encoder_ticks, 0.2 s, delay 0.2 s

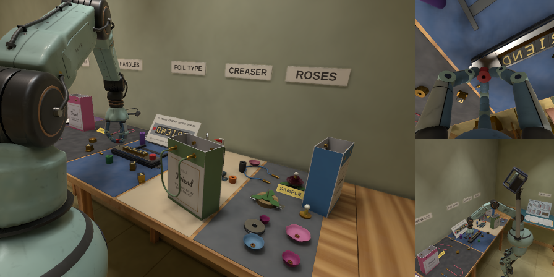R joints -40 49 75 -7 51 -167, 449 397 66, 0 0 -100, -85 -52 0, 19, tips 0 -19 146, 14 8 145, -15 8 145. Torso joints 279. Base. Camera -151 -429 396, 82 49 -31, 53 -85 5
1590,2604,2899,1973,2626,147,19,0,-19,146,14,8,145,-15,8,145,279,0,0,2048

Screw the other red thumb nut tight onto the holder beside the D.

1590,2612,2897,1972,2620,148,4,0,0,135,-7,-7,130,6,-6,131,279,0,0,2048
